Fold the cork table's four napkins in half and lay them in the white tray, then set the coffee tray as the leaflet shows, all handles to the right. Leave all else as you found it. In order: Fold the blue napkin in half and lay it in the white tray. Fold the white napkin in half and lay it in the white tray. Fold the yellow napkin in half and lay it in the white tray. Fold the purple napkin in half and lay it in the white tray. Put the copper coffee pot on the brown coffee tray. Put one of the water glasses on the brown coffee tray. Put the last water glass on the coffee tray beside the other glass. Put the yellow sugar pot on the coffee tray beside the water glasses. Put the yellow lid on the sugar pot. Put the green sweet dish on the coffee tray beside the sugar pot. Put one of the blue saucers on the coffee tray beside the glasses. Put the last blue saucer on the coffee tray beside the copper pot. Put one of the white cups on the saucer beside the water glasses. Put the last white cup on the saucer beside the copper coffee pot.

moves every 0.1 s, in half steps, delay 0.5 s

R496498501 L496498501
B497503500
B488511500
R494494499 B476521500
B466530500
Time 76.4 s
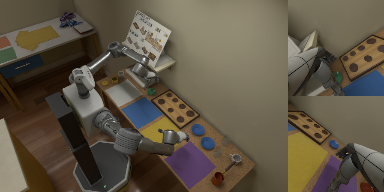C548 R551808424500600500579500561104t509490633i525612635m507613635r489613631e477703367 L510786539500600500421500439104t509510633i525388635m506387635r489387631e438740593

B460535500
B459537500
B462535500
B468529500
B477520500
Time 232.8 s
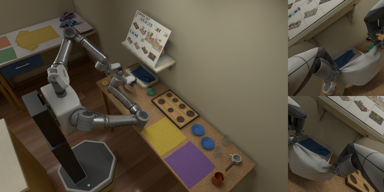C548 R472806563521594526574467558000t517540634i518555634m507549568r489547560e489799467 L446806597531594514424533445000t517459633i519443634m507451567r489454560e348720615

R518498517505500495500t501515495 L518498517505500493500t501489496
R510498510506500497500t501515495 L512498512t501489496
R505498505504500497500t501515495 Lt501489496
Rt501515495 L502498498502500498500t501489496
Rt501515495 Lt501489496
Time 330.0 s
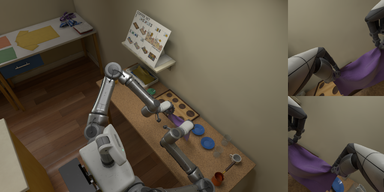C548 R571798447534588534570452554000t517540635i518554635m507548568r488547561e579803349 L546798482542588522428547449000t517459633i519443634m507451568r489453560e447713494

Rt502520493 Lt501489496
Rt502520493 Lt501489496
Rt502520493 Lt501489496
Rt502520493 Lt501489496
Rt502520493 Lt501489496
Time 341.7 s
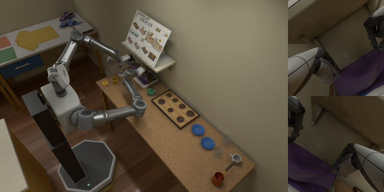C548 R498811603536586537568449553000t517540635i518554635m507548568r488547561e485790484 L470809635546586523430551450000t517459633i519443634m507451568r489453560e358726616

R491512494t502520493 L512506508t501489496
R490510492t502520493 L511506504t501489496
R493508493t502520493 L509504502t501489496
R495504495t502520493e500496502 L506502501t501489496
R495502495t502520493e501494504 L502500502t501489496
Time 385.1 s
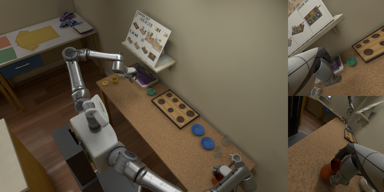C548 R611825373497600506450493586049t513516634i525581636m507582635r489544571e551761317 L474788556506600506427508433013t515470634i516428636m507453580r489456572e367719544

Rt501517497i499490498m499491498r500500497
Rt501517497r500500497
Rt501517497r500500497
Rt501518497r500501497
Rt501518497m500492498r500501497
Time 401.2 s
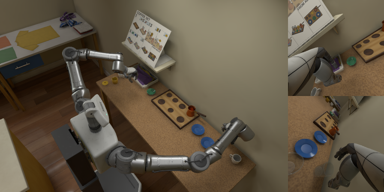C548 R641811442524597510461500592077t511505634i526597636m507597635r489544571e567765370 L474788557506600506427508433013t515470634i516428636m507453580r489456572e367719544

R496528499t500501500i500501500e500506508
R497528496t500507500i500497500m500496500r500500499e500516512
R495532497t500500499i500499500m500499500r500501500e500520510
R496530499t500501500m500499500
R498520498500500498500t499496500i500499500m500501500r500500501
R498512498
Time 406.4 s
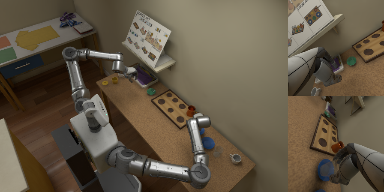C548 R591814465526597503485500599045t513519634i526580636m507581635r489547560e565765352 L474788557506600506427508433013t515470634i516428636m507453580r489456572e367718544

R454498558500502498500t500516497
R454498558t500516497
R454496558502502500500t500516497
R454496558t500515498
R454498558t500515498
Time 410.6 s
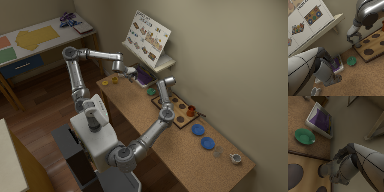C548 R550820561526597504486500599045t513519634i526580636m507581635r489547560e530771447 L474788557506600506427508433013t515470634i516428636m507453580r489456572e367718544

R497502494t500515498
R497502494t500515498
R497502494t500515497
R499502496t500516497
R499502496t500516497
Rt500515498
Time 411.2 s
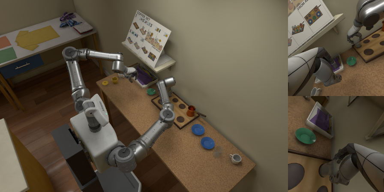C548 R550821561526597504487500599045t513519634i526580636m507581635r489547560e531771446 L474788557506600506427508433013t515470634i516428636m507453580r489456572e367718544

R499498494t500515498
Rt500515498
R499498496t500516497
Rt500516497
Rt500516497
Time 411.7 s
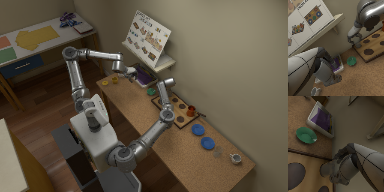C548 R550822561526597504487500599045t513519634i526580636m507581635r489547560e531772446 L474788557506600506427508432013t515470634i516428636m507453580r489456572e367718544

Rt500515498
Rt500515498
Rt500508499i499496499m500496499
R499500494t500501500i500501500m500500501
Rt500499500m500501500
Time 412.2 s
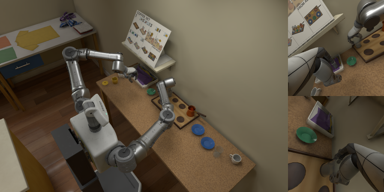C548 R550823561526597504487500599045t513519634i526580636m507581635r489547560e531773446 L474788557506600506427508433013t515470634i516428636m507453580r489456572e367718544

hold
Rt500499500i500501500m500501499
Rt500499500
Rt499495500i500505500m500505500
Rt499493500i500509500m500508500r500498505
Rt499492500i500511500m500509500
Rt499496500r500499506
Rr500499506
hold
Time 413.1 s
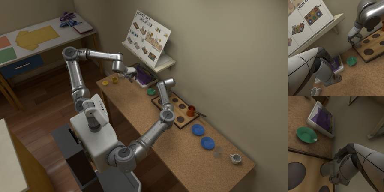C548 R550823561526597504486500599050t513516634i526582636m507583635r489547560e531773446 L474788557506600506427508432013t515470634i516428636m507453580r489456572e367718544

Rr500499503
R497490496
R497474496
R498458492r500500501e501470506
R501444485 Le507504503
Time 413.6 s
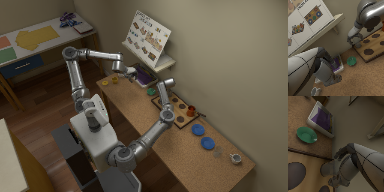C548 R550823561526597504486500599069t512508634i526594636m507593635r489545568e531773446 L474788557506600506427508433013t515470634i516428636m507453580r489456572e367718544

R504444471500504502500
R508460447501512504500
R511472429501516504500
R513482420501518506500
R513486420501518506500e553500437
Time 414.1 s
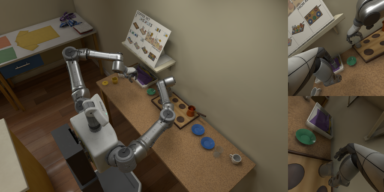C548 R550818560526597504486500599069t512508634i526594636m507593635r489544571e532770446 L474788557506600506427508432013t515470634i516428636m507453580r489456572e368718544

R513488420499518506500
R513488420499518506500
R513488418501518506500
R513488418501518506500
R515488420499518506500
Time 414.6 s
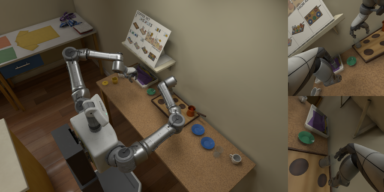C548 R552809547524597503497498600069t512508634i526594636m507593635r489544571e546767432 L474788557506600506427508433013t515470634i516428636m507453580r489456572e367719544

R522490422499518506500
R530492425501518504500e524500436
R534496426503520504500e522496437
R539498427503520504500e519500439
R541498427501518504500
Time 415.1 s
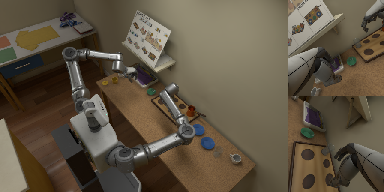C548 R555805526520598501514496599069t512508634i526594636m507593635r489544571e558768413 L474788557506600506427508433013t515470634i516428636m507453580r489456572e367719544

R541496429503518504500
R542496431503520504500
R541498429503520504500
R539496429503518504500
R539496429503518504500
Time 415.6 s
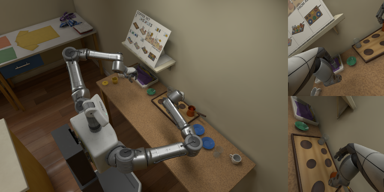C548 R562804506516599500531494595069t512508634i526594636m507593635r489544571e564768395 L474788557506600506427508433013t515470634i516428636m507453580r489456572e367719544

R542498431503518504500
R542498431503518504500e500490437
R539496429503518504500e498490439 Le506496501
R539494429503518504500e495494442
R542498431503518504500e493494442
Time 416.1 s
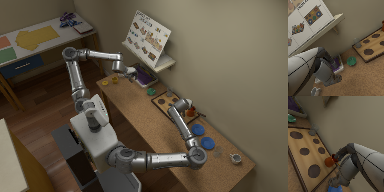C548 R573803487513599501547493588069t512508634i526594636m507593635r489544571e567769376 L474788557506600506427508433013t515470634i516428636m507453580r489456572e367719544

R544504432502518502500
R544502434502518502500
R547504436500516500500
R547506438500516500500
R547506438502516500500
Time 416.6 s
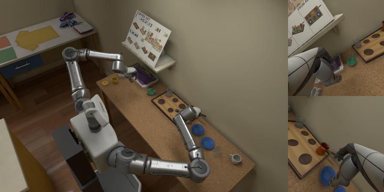C548 R584802468510599503562491578069t512508634i526594636m507593635r489544571e566768358 L474788557506600506427508433013t515470634i516428636m507453580r489456572e367719544

R549506437502516500500
R549506437502516502500e484488458
R547506436502516502500
R547506438502514500500
R547506438502516500500
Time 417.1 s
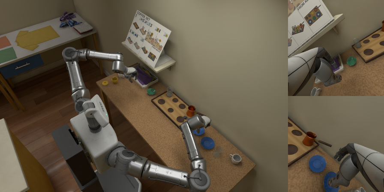C548 R597804451509600503574491567069t512508634i526594636m507593635r489544571e563766343 L474788557506600506427508433013t515470634i516428636m507453580r489456572e367719544

R547506438502516500500
R544506443502516500500
R537506452502514500500
R525510462500510500500
R514514479
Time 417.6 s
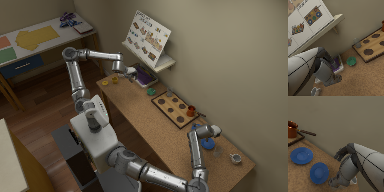C548 R610806434509600504583490555069t512508634i526594636m507593635r489544571e559764331 L474788557506600506427508433013t515470634i516428636m507453580r489456572e367719544

R506512491
R501506496
hold
hold
hold
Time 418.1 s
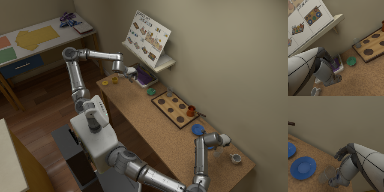C548 R621809420509599504589490544069t512508634i526594636m507593635r489544571e555763325 L474788556506600506427508433013t515470634i516428636m507453580r489456572e367719544

hold
hold
R496498503
R497498505
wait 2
R498504498
R498512498
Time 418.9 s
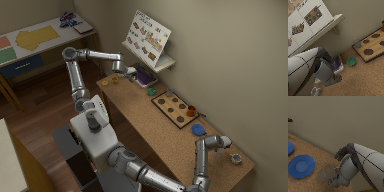C548 R622811419509599504589490544069t512508634i526594636m507593635r489544571e555763324 L474788557506600506427508433013t515470634i516428636m507453580r489456572e367719544

R498522498
R498528498
R496532499
R496532499502502500500e500512502
R498532498
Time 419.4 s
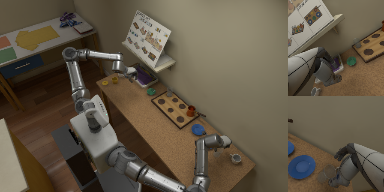C548 R622811419509599504589490544069t512508634i526594636m507593635r489544571e555764325 L474788557506600506427508433013t515470634i516428636m507453580r489456572e367719544

R498530498
R498524498
R498514500
hold
hold
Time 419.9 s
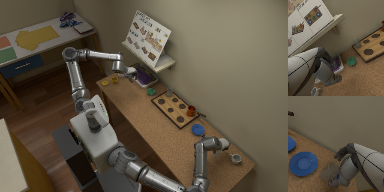C548 R621819419509599504590490543069t512508634i526594636m507593635r489544571e555767325 L474788557506600506427508433013t515470634i516428636m507453580r489456572e367719544

hold
Rt500502500i500498500m500497500
Rt501504500i500496500m500495500
Rm500495500
Rt501504500i500496500m500495500
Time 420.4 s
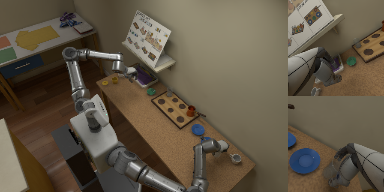C548 R621825419509599504590490543069t512508634i526594636m507593635r489544571e555770325 L474788557506600506427508433013t515470634i516428636m507453580r489456572e367719544

Rt501504500i500496500m500495500
Rt501504500i500495500m500495500
Rt501504500i500495500m500495500
Rt501504500i500495500m500495500
Rt501504500i500494500m500501500
Rt500499500i500494500
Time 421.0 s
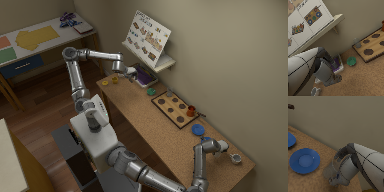C548 R621825419509599504590490543060t512512634i526590636m507587635r489544571e555770325 L474788557506600506427508433013t515470634i516428636m507453580r489456572e367719544

Ri500497500m500501500
Rt500506499i499497499m500496499r500500499
Rt501512499i499495499m500493499r500500497
Rt501516498i499493499m500492499
Rt501515498i499492499r500500497
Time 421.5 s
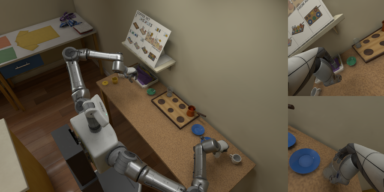C548 R621825419509599504590490543048t513517634i526582636m507583636r489544571e555770325 L474788557506600506427508433013t515470634i516428636m507453580r489456572e367719544

Rt501515497i499491498m499492498r500500497
Rt501515498r500500497
Rt501515498r500500497
Rt501515498r500501497
R498490498t501516498r500501497
